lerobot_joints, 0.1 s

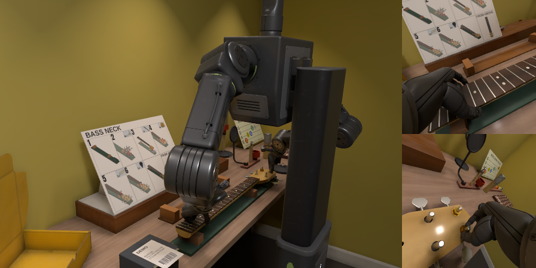R joints -47 12 26 116 -2 -49 52, 198 -454 10, 0 0 -100, 57 -82 0, 5, tips 12 27 104, 13 52 105, 6 37 53, -8 36 47, -18 35 42. L joints -27 52 -52 121 -42 -36 109, 197 127 5, 2 -44 -90, -100 -5 0, 34, tips 13 -8 104, 13 -71 106, 5 -38 53, -8 -36 47, -18 -35 43. Torso joints 904. Base. Camera -350 892 525, 56 -79 -24, -81 -59 3
{"right_j1.pos": -46.7, "right_j2.pos": 12.1, "right_j3.pos": 25.6, "right_j4.pos": 116.1, "right_j5.pos": -2.2, "right_j6.pos": -49.2, "right_j7.pos": 51.9, "right_grip.pos": 7, "right_thumb_x.pos": 12.5, "right_thumb_y.pos": 27.0, "right_thumb_z.pos": 104.2, "right_index_x.pos": 13.4, "right_index_y.pos": 52.4, "right_index_z.pos": 105.2, "right_middle_x.pos": 5.7, "right_middle_y.pos": 37.3, "right_middle_z.pos": 52.9, "right_ring_x.pos": -8.4, "right_ring_y.pos": 36.0, "right_ring_z.pos": 46.6, "right_little_x.pos": -18.3, "right_little_y.pos": 35.0, "right_little_z.pos": 42.4, "left_j1.pos": -27.0, "left_j2.pos": 51.8, "left_j3.pos": -52.2, "left_j4.pos": 120.7, "left_j5.pos": -41.8, "left_j6.pos": -36.4, "left_j7.pos": 108.7, "left_grip.pos": 42, "left_thumb_x.pos": 12.8, "left_thumb_y.pos": -7.8, "left_thumb_z.pos": 104.4, "left_index_x.pos": 12.8, "left_index_y.pos": -70.8, "left_index_z.pos": 105.6, "left_middle_x.pos": 5.5, "left_middle_y.pos": -37.9, "left_middle_z.pos": 52.6, "left_ring_x.pos": -8.2, "left_ring_y.pos": -35.6, "left_ring_z.pos": 47.3, "left_little_x.pos": -18.4, "left_little_y.pos": -34.8, "left_little_z.pos": 42.8, "t1.pos": 903.7, "forward.pos": 0.0, "left.pos": 0.0, "turn_left.pos": 0.0}

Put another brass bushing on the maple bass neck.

{"right_j1.pos": -46.6, "right_j2.pos": 12.0, "right_j3.pos": 25.5, "right_j4.pos": 115.9, "right_j5.pos": -2.3, "right_j6.pos": -49.1, "right_j7.pos": 51.9, "right_grip.pos": 13, "right_thumb_x.pos": 12.2, "right_thumb_y.pos": 22.6, "right_thumb_z.pos": 104.3, "right_index_x.pos": 13.2, "right_index_y.pos": 56.0, "right_index_z.pos": 105.4, "right_middle_x.pos": 5.7, "right_middle_y.pos": 37.4, "right_middle_z.pos": 52.9, "right_ring_x.pos": -8.5, "right_ring_y.pos": 36.2, "right_ring_z.pos": 46.3, "right_little_x.pos": -18.0, "right_little_y.pos": 35.1, "right_little_z.pos": 42.4, "left_j1.pos": -26.9, "left_j2.pos": 52.0, "left_j3.pos": -52.3, "left_j4.pos": 120.9, "left_j5.pos": -41.5, "left_j6.pos": -36.5, "left_j7.pos": 108.6, "left_grip.pos": 24, "left_thumb_x.pos": 14.2, "left_thumb_y.pos": -22.6, "left_thumb_z.pos": 103.6, "left_index_x.pos": 13.2, "left_index_y.pos": -56.4, "left_index_z.pos": 104.2, "left_middle_x.pos": 5.5, "left_middle_y.pos": -38.0, "left_middle_z.pos": 52.5, "left_ring_x.pos": -8.2, "left_ring_y.pos": -35.8, "left_ring_z.pos": 47.3, "left_little_x.pos": -18.2, "left_little_y.pos": -34.9, "left_little_z.pos": 42.7, "t1.pos": 903.7, "forward.pos": 0.1, "left.pos": 0.0, "turn_left.pos": 0.0}
